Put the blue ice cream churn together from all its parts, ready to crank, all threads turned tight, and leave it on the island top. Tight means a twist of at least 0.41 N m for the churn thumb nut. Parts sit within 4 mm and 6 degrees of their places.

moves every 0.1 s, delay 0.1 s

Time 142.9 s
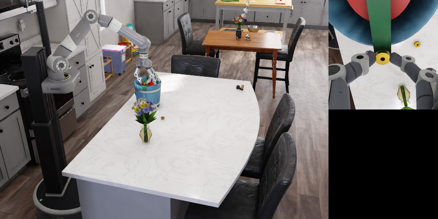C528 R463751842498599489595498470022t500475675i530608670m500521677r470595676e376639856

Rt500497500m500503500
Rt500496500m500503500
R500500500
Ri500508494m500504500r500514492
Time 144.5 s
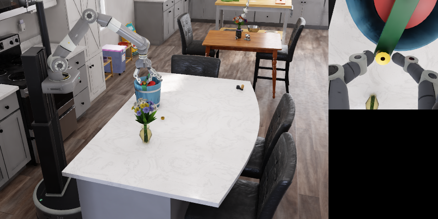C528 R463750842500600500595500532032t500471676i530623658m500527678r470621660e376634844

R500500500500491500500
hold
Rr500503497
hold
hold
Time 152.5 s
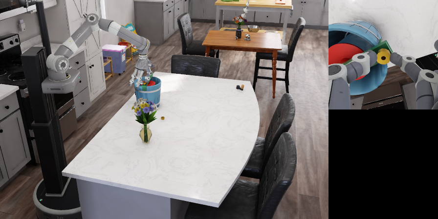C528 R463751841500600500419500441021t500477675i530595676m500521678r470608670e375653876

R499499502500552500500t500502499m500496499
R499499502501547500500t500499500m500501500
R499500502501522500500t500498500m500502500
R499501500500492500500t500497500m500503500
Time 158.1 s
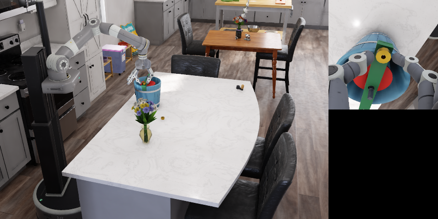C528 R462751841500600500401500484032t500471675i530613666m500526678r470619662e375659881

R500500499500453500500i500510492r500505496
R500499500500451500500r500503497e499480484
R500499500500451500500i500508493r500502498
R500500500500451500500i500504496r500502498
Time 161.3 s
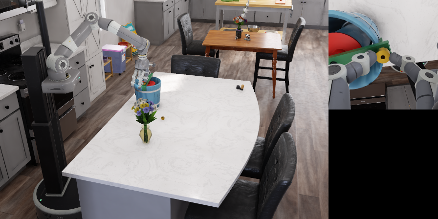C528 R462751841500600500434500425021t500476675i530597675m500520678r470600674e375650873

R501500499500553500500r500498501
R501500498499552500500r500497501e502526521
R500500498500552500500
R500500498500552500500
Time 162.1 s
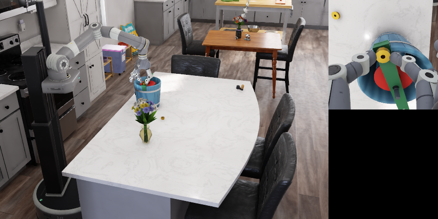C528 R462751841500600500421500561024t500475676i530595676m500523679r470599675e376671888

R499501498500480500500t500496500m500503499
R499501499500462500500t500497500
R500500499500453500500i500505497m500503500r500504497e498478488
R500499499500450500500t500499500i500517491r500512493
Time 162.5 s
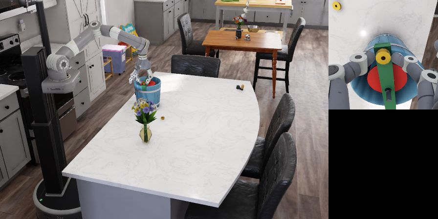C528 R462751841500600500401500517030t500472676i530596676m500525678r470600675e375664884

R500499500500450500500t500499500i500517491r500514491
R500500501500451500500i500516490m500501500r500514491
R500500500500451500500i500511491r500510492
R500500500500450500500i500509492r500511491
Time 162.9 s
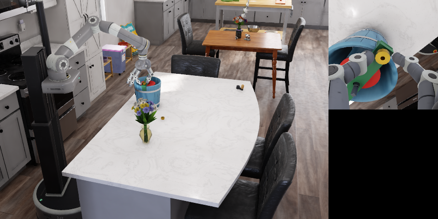C528 R462751841500600500417500444032t500471676i530616664m500527678r470616664e375653876

R500499499500451500500i500508493r500508493
R500499500500451500500
R500500500500451500500e499484482
R499500500500451500500r500501499
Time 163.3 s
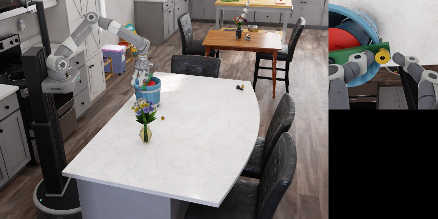C528 R462751841500600499479499402032t500471676i530624658m500527678r470624657e375645867

R499500500501451500500i500501499
R500499500501451500500
R500499499500451500500
R500500500500451500500e500491483
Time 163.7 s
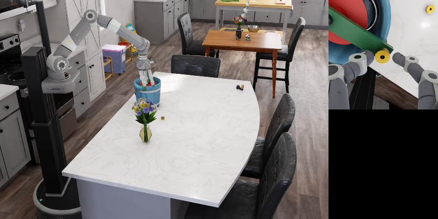C528 R462751841500600500552500415032t500471676i530624657m500527678r470624657e375639858

R500500500500451500500
R500500500500450500500
R500499500500451500500t500505500m500495500
R500500499500451500500
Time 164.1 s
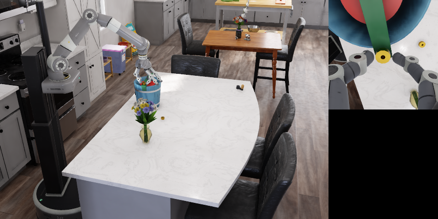C528 R462751841500600500597500475031t500472676i530625657m500526678r470624657e376635850

R499500500501458500500m500495500
R500500500501470500500t500499500m500494500
R500500500500482500500t500502499i500499501m500494498r500499501e500499498
R500500500500491500500t500506498i500495504m500490496r500494505
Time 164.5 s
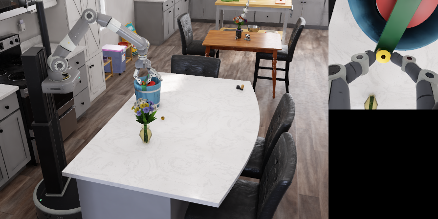C528 R463751841500600500597500523024t500475676i530624657m500522679r470624657e376633845

R499500501t500510497i500493506m500486494r500493506
Ri500492506r500492506
Ri500492506m500486495r500492506
Ri500492506r500492506
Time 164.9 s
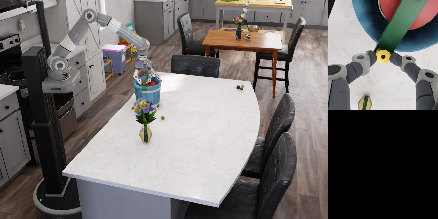C528 R462751841500600500597500526021t500477675i530616664m500521678r470615664e376634845

Ri500492505r500492505
R499499500500511500500i500492505r500492505
R499499500500532500500i500492505r500492505
R499499500500547500500i500492504r500492505
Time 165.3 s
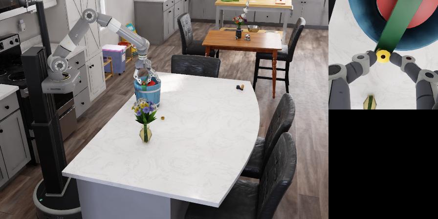C528 R462751841500600500600500504021t500477675i530606670m500521678r470606671e376634847

R499499501500551500500i500492504r500492504
R500499500500551500500i500493504r500493503
R500499500500551500500e499510522
R500499500500551500500i500496502r500497502
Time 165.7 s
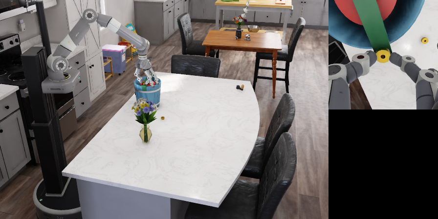C528 R462751841500600500573500432021t500476675i530598675m500520678r470597675e375637855

R501499501500551500500
R501499500500551500500
R501499500499551500500
R501499500499551500500
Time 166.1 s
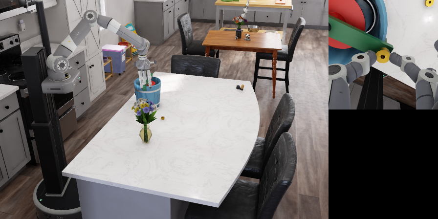C528 R462751841500600500504500400021t500476675i530595676m500520678r470595677e375642864

R501499499500551500500e500517523
R501499499500551500500
R501499499499551500500
R501499498499551500500
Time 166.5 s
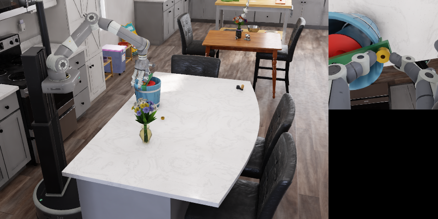C528 R462751841500600500432500427021t500476675i530595676m500520678r470595677e374650874

R501499498500551500500
R501499498500551500500t500505499m500493498
R501499497499551500500t500499500m500499500
R500499498499535500500t500498500m500501500
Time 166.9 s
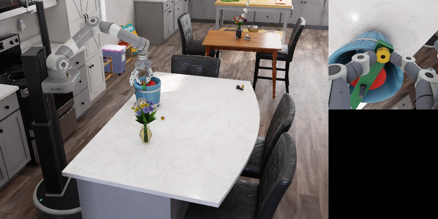C528 R462751842500600500400500496022t500476676i530595676m500522679r470595677e375660882

R499500500500507500500t500497500m500502499
R499500502500480500500t500496500m500503499
R500500501500462500500
R500500500500453500500i500511494m500503500r500511494e499481485
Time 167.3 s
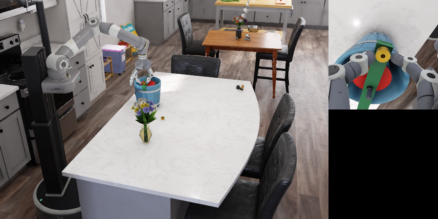C528 R462751842500600500403500477029t500472676i530595676m500525678r470595677e374657880

R500500499500451500500i500520489r500517491
R499500500500451500500i500520488r500522486
R499499500500451500500i500514491m500501500r500517487
R500500499500451500500i500511492r500510492
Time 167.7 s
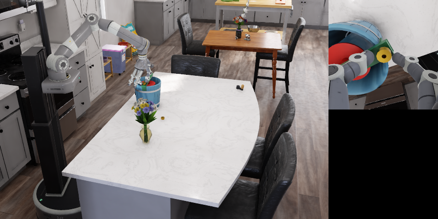C528 R462751842500600500445500416032t500471676i530616664m500527678r470615665e374648872

R500500499500451500500i500508494r500508493
R500500500500451500500i500505496r500509492
R499499500500452500500r500505496
R500499500500452500500r500505496
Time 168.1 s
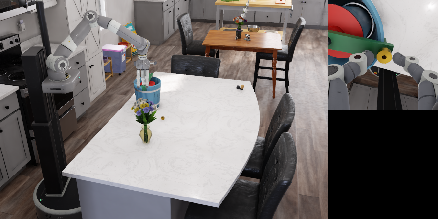C528 R462751842500600500517500402032t500471676i530624658m500527678r470622659e374641863

R500500500500451500500r500502498e501490483
R500500500500451500500
R499500500500452500500r500502498
R500499500500452500500
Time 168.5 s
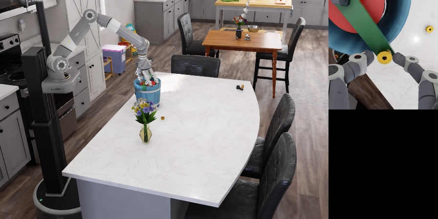C528 R462751842500600500580500440032t500471676i530624658m500527678r470622659e375637854

R500499499500451500500
R500500499500451500500
R500500500500452500500e501496485
R500500500500452500500t500505500m500495500r500502498
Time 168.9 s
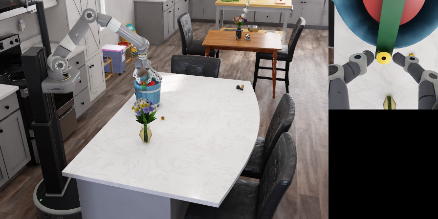C528 R462751842500600500599500511032t500471676i530624658m500527678r470623659e376634847

R500500500500451500500
R500499499500458500500m500495500
R500500499500470500500t500499500m500495500
R500500500500482500500m500495500
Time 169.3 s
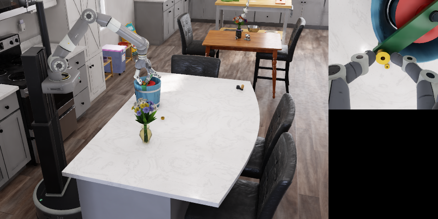C528 R462751842501600500574500567024t500475676i530624658m500522678r470622659e376632840

R500500501500492501500t500503499m500496499r500502498
R500500500500510501500t500508498i500497502m500493497r500499501
R500500499500533500500t500512497i500493506m500488495r500495504
R499500500500548500500i500490508m500487495r500492506e498503519
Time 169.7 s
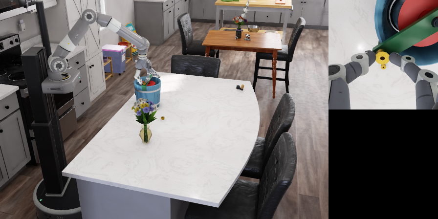C528 R462751842500600500584500555021t500476676i530619662m500520678r470620661e376633842

R499500500500553500500i500492506m500486495r500491507
R500500500500554500500i500495504r500492506
R500500500500554500500i500498501r500492505
R499500500500553500500i500499500m500485494r500495503
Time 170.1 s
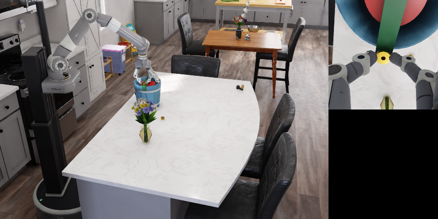C528 R462751842500600500597500476020t500477676i530609670m500521678r470609669e376635850

R499500500500553500500i500499501r500496503
R499500500500553500500i500495503r500494503e498510523
R498500500500553500500r500496502
R498500500500553500500i500497502r500499500
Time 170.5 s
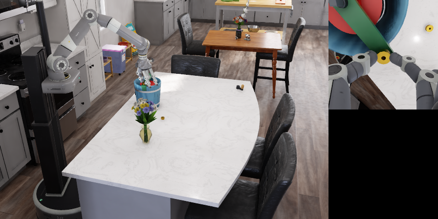C528 R463751842500600500549500413020t500478675i530605672m500521678r470602673e375639859

R498500500500553500500i500497501r500497501
R498500501500553501500
R498500501500553501500m500484494r500495502
R498500501500553500500i500496502r500495502e499519525
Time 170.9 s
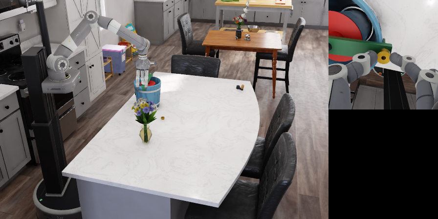C528 R463751841500600500470500405020t500478675i530601673m500521678r470599674e375645868

R498500502500553500500i500495502r500495502
R498500502500553500500
R498500502500553500500i500496502
R498500503500553500500t500504499i500500501m500492498r500501500
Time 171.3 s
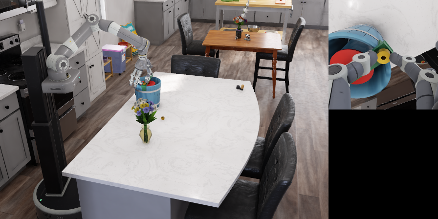C528 R462751841500600500410500456020t500477676i530596676m500521678r470595676e374654878

R499500503501553501500t500501500i500502499m500501500
R499500503501541501500t500499500m500502500
R499501502500519500500t500497500m500503500
R499501501500504500500t500496500m500503500
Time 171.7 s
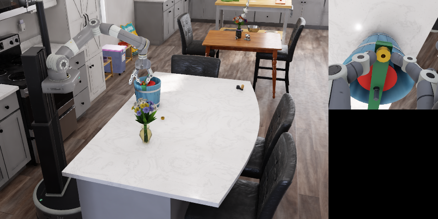C528 R462751842500600500401500512025t500475676i530598675m500524678r470596676e375662884

Rm500503500
Rt500497500
R500500499500500500500i500506497r500507496
R500498499t500497500i500515491m500502500r500517491
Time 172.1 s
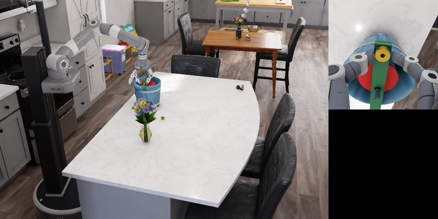C528 R462751842500600500401500513031t500472676i530599674m500526678r470597675e375662884

R500492500i500519488r500517490
R500485500i500517488r500515490
R500482500i500511491r500511491
R500483499i500507494r500512490
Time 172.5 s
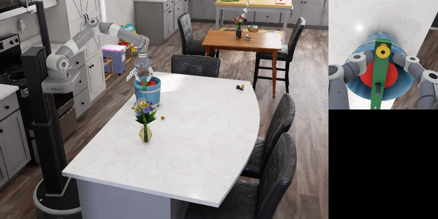C528 R462745842500600500401500513035t500470676i530620661m500528678r470616665e374659883

R500490499i500505497
hold
Rr500505496
hold
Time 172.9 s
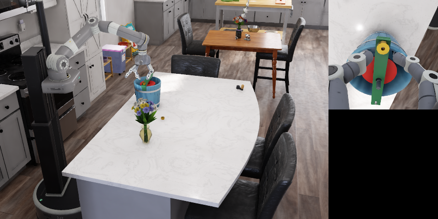C528 R462743842500600500401500513035t500470676i530624657m500528678r470622659e373658882

Rr500502498
hold
R500500501
hold
hold
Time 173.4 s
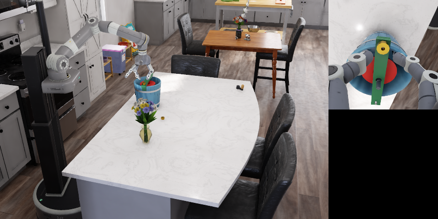C528 R462743842500600500401500513035t500470676i530624657m500528678r470624657e373658882

hold
R500500500500496500500e500502501
R500500500500491500500
R500500500500487500500
